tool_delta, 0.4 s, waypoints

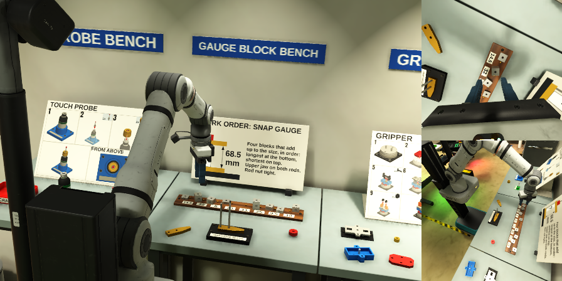R -16 741 1640, 1 100 -1, -27 1 96, 42. Camera 847, 1 35 94, 100 -3 0

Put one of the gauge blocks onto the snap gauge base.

R501512535499500508500
